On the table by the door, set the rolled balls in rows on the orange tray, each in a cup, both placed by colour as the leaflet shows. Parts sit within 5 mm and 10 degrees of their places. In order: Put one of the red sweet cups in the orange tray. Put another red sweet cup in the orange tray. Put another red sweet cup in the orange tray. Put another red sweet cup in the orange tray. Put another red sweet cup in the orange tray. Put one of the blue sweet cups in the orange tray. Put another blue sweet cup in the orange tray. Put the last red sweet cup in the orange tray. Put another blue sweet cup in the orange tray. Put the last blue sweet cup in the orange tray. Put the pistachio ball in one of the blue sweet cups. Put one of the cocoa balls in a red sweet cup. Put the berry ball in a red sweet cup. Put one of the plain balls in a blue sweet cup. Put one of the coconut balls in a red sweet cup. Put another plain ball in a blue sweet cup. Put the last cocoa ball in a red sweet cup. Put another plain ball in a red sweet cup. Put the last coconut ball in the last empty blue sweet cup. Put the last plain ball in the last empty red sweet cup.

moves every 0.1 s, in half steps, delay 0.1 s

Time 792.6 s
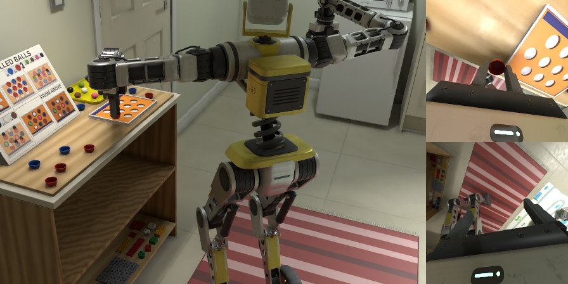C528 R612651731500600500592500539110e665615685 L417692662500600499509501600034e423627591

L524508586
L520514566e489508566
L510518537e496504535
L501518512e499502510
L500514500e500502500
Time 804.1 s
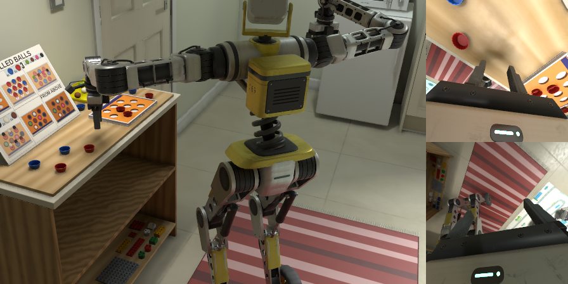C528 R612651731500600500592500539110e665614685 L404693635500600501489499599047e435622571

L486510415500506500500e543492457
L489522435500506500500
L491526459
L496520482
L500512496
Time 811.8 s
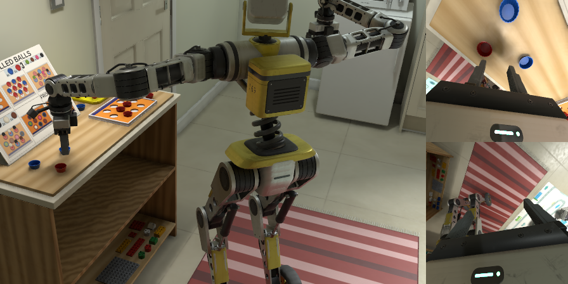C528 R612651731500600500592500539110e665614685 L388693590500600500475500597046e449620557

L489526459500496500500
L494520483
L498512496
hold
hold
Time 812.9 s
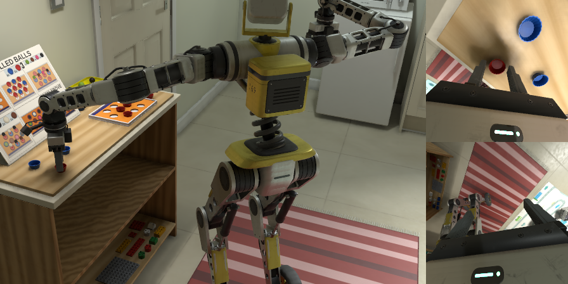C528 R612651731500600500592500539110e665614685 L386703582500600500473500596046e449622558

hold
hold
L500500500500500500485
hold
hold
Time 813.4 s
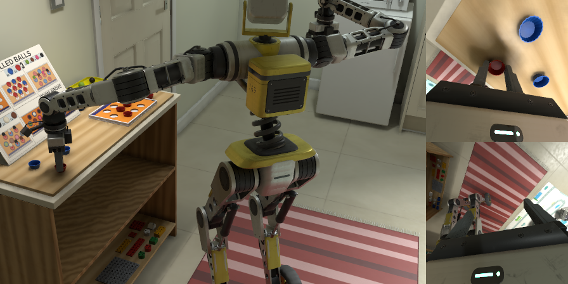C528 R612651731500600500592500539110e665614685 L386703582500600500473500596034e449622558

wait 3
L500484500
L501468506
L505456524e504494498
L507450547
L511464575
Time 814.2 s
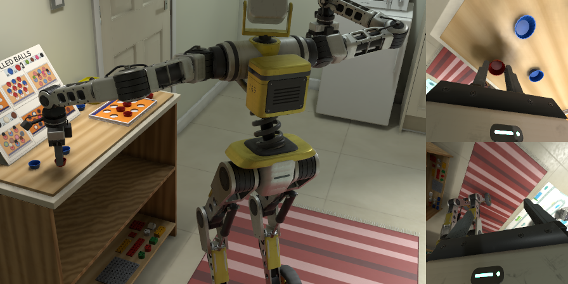C528 R612651731500600500592500539110e665614685 L386697584500600500473500596034e450620557

L513484599
L514496607e461508531
L514500607
L516500607
L516500607
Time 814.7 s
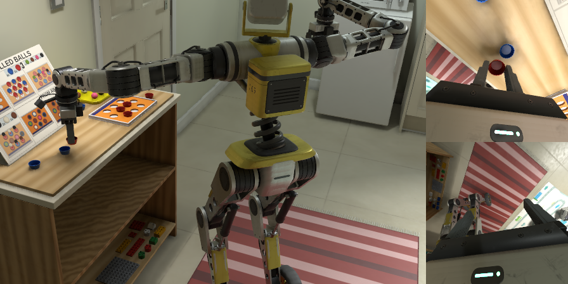C528 R612651731500600500592500539110e665615685 L390692610500600499473501596034e442620563

L514502607
L514502607
L516500607
L516500605
L514500605
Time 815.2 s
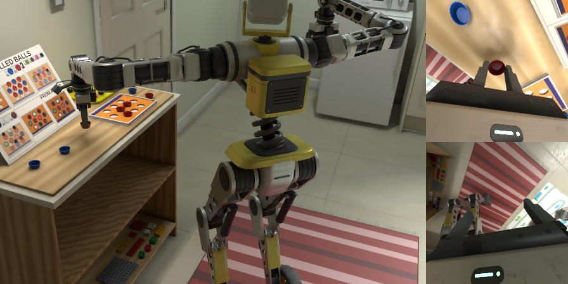C528 R612651731500600500592500539110e665615685 L394692640500600499473501596034e429623579

L514500607502500500500
L514500607
L514500607
L514502607e480516593
L514506603e487510596
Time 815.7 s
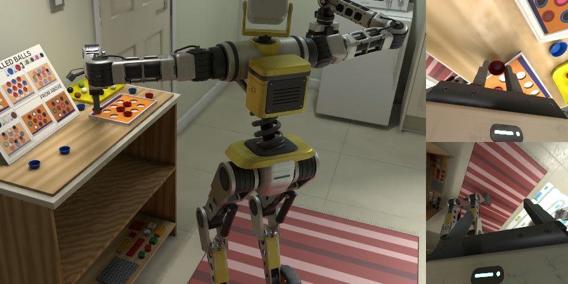C528 R612651731500600500592500539110e665615685 L398692670500600500473500596034e420629602

L512520587
L509534565
L506538536
L501534510
L500524500
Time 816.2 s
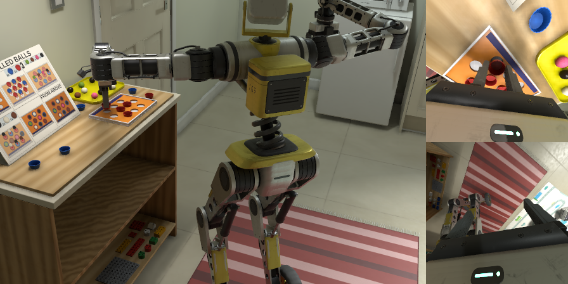C528 R612651731500600500592500539110e665615685 L401698691500600499473500596034e418633622

L500516498
L500508500
hold
hold
L500500500500500498510
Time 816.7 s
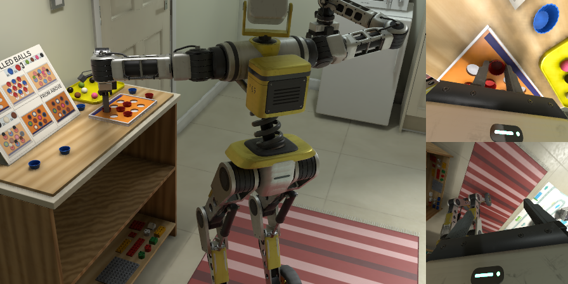C528 R612651731500600500592500539110e665615685 L401702691500600500473500596034e418634622

L500500500500500498507
L500500500500500500500
hold
L500492500
L500476500
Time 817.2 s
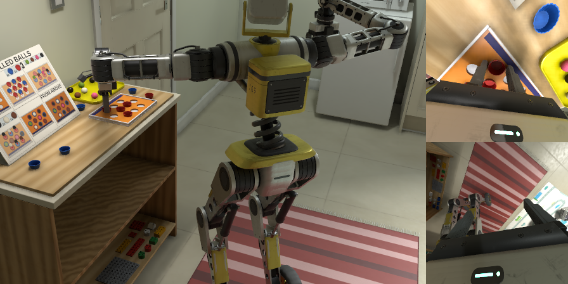C528 R612651731500600500592500539110e665615685 L401702691500600500473500596041e418634622

L512462515500496500500
L532460535500494500500
L548468553500494500505
L556482566500494500500
L560496570500494500500
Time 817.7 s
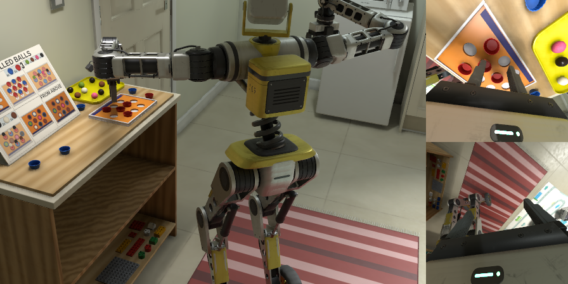C528 R612651731500600500592500539110e665615685 L408693699500600500469500595046e419632627

L562500571500494500500
L562500569500494500500
L562500569500494500500e524500570
L560502570500494500500e528496571
L562504571500494500500
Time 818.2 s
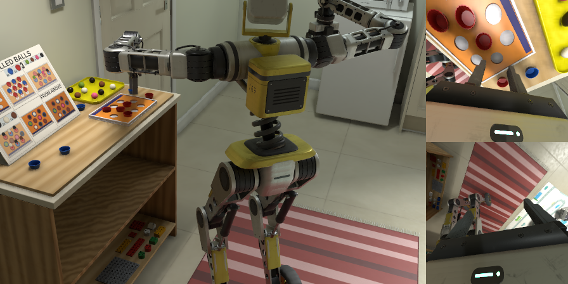C528 R612651731500600500592500539110e665615685 L426693719500600500463500593046e424634645

L555510562500494500500
L542520548502494500500
L525526529502494500500
L512520513
L502510504
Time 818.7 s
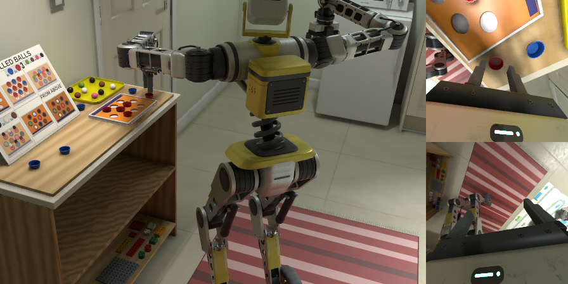C528 R612651731500600500592500539110e665615685 L437698732500600500458500591046e432635660

hold
hold
hold
L500516498
L502530498
L502524498
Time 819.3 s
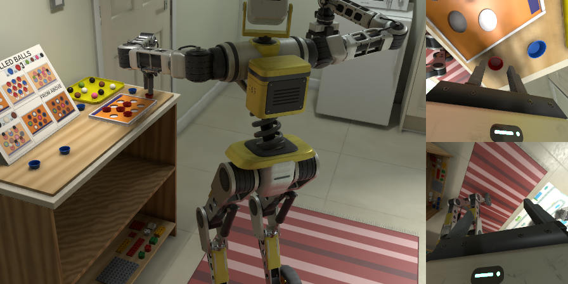C528 R612651731500600500592500539110e665615685 L437700732500600500458500591046e432637661

L500510500
L500504500
hold
L500500500500500500485
L500500500
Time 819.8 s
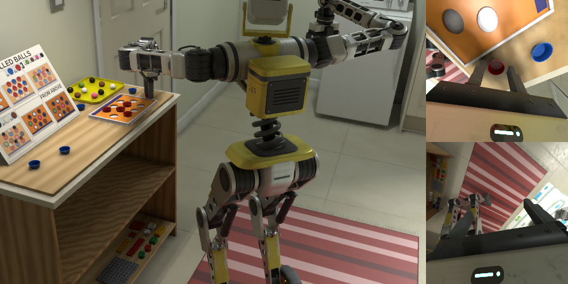C528 R612651731500600500592500539110e665615685 L437703732500600500458500591046e433638661

hold
hold
hold
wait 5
L500488500500502500500
L500474498500506500500
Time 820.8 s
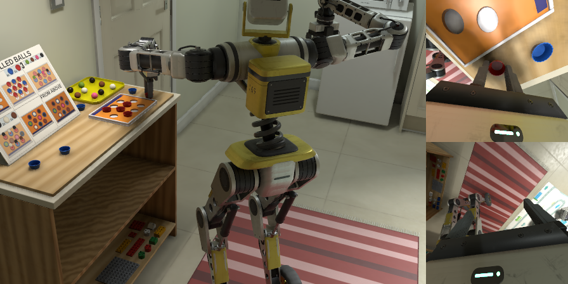C528 R612651731500600500592500539110e665615685 L437703732500600500458500591035e433638661

L496460486500514500500
L493452473500520500500
L490460449500524500500
L486476429498526500500
L483494419498524500500
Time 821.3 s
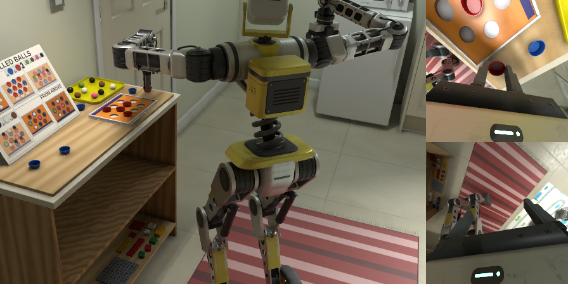C528 R612651731500600500592500539110e665615685 L436693726500600500472499596035e428634654

L483508421500524498500
L487526437500526498500
L491538457498524500500
L496538478498516500500
L499530494
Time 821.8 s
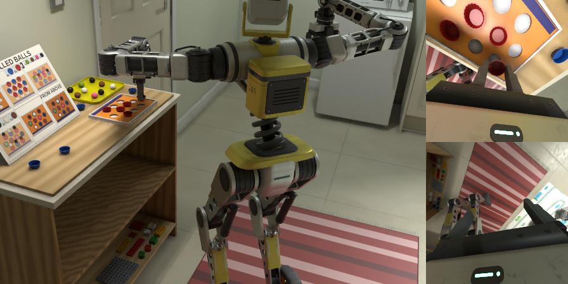C528 R612651731500600500592500539110e665615685 L432697707500600500496500600035e421634637

L500522500
L500514500
L500506500
hold
hold
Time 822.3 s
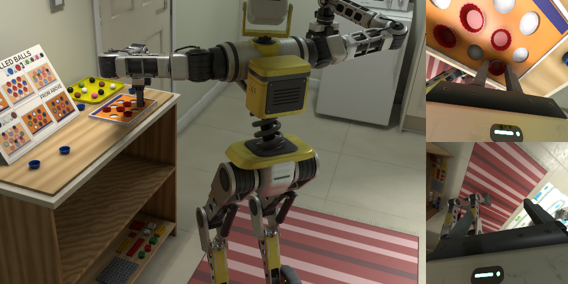C528 R612651731500600500592500539110e665615685 L432702707500600500499500600035e421636636

L500500500500500500510
L500500500500502500507
hold
L500500500500500500500
L500490500
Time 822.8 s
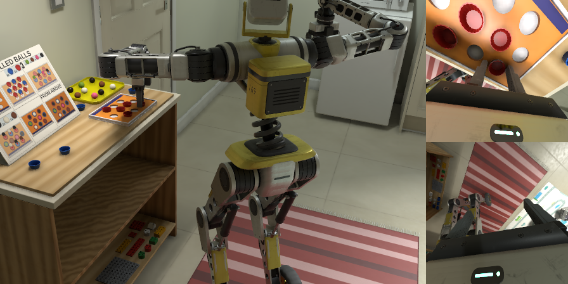C528 R612651731500600500592500539110e665615685 L432702707500600500499500600042e421636636

L500472500
L490460483
L474458453500498500500
L462468428500498500505
L456482414
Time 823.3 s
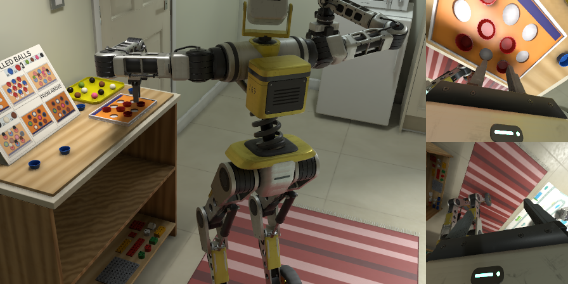C528 R612651731500600500592500539110e665615685 L428694700500600500498500600042e419633630

L453494409500498500500
L451500407
L451502407
L451500407
L451500407498498500500
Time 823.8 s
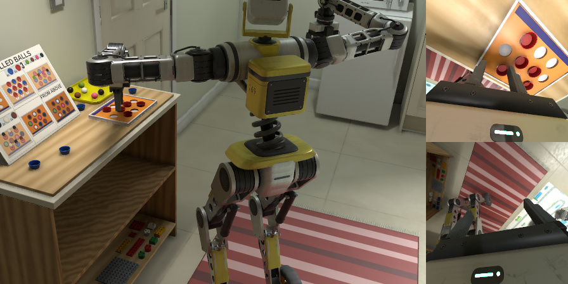C528 R612651731500600500592500539110e665615685 L415693674500600500497500600047e419630605

L451500407
L451500409
L451500409500498500500
L451500407
L451500407
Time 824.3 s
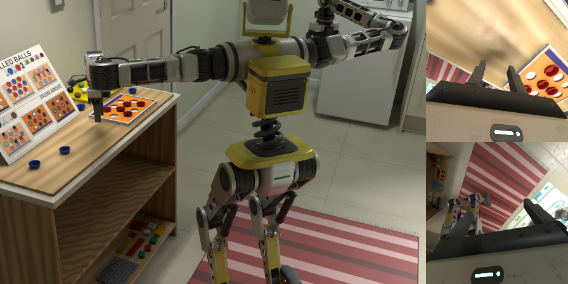C528 R612651731500600500592500539110e665615685 L402693648500600500496500600047e426625584

L451500407e529492454
L451500407498498500500e529494458
L451502407e526498465
L451504407500498500500e521496473
L457510418e518496480
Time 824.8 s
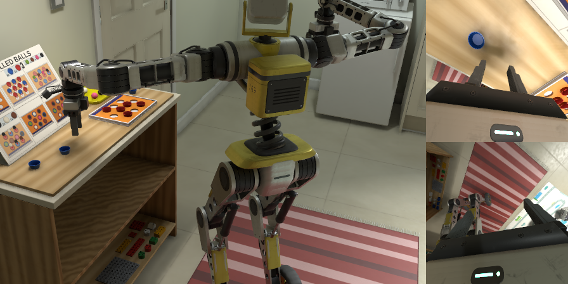C528 R612651731500600500592500539110e665614685 L388693622500600500495500600047e435622571

L466522435
L479524460
L490520483
L498512496498498500500
hold
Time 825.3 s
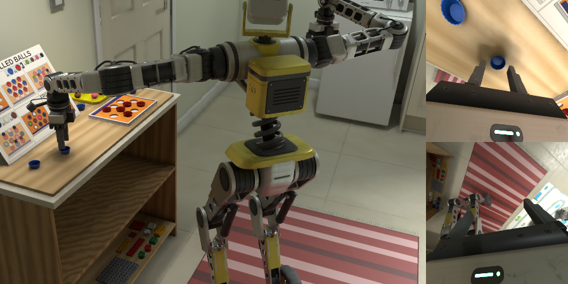C528 R612651731500600500592500539110e665615685 L382698610500600500494500600047e437622568

hold
hold
L500516502
L498530502
L498524500
L500512500
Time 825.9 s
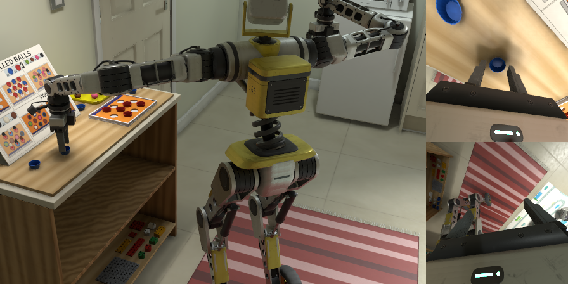C528 R612651731500600500592500539110e665615685 L382701610500600499493501600047e436622569

hold
hold
L500500502500500500485
hold
L500500500
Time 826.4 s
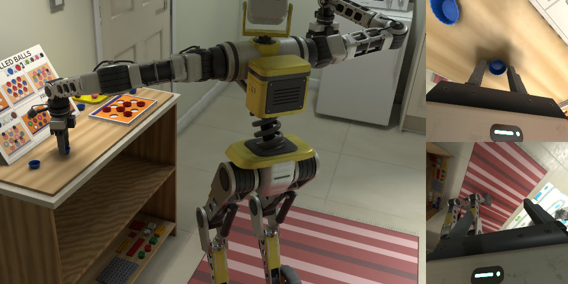C528 R612651731500600500592500539110e665615685 L382703610500600500493501600042e436622570

hold
hold
hold
L500486500
L502470504
L508458517500498500500
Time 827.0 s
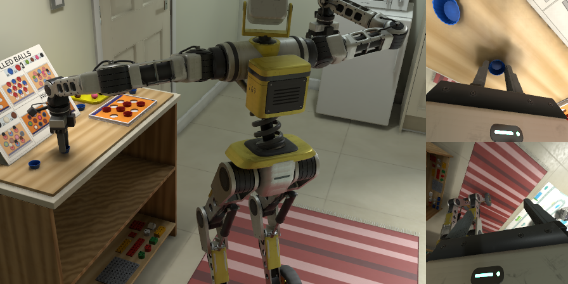C528 R612651731500600500592500539110e665615685 L382701610500600500493500600035e436622570

L514452537500496500500
L525464562500494500500
L533482581500494500500e482510520
L534494591500496500500
L534498591500496500500
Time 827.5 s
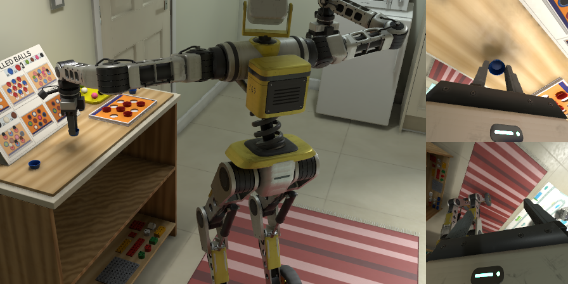C528 R612651731500600500592500539110e665615685 L388692626500600499489500599035e435622571

L536500590502496500500
L538500590502496500500
L538502590500496498500
L536500590500494498500
L534500591502494500500
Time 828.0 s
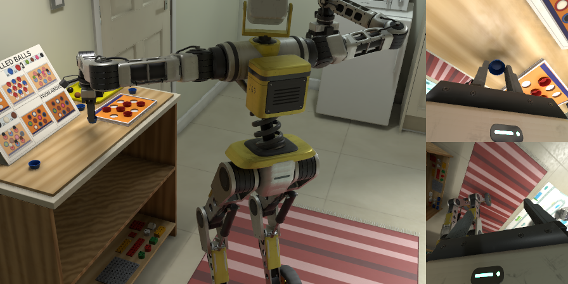C528 R612651731500600500592500539110e665615685 L398692651500600499485501599035e426625584

L536500588502496500500
L536504588500496500500
L534508587500496500500
L528522573500496500500
L522534554502496500500e492508551
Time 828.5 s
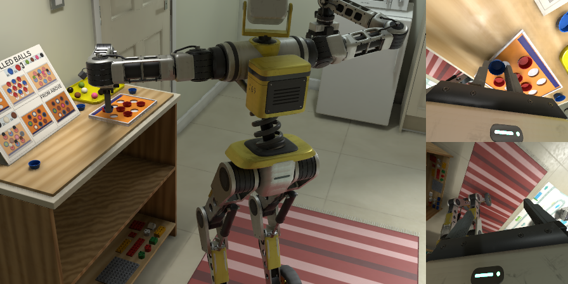C528 R612651731500600500592500539110e665615685 L408693675500600500480501598035e420629603

L511536527502496500500
L503530508
L500524500
L500516500
L500508500
